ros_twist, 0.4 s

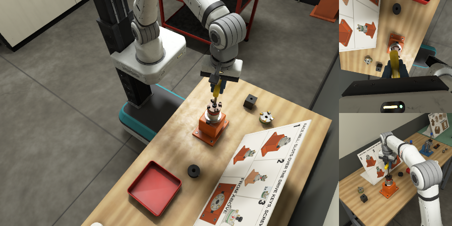R 557 -197 277, -1 0 -100, -94 -34 1, 17. Base. Camera 743 -632 864, -37 39 -84, 80 60 -8

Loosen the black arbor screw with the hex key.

twist: {linear: {x: -0.002, y: 0.001, z: 0.015}, angular: {x: 0.00, y: -0.01, z: 1.25}}
gripper: {position: 0.000}
cmd_vel: {linear: {x: 0.000, y: 0.000}, angular: {z: 0.000}}
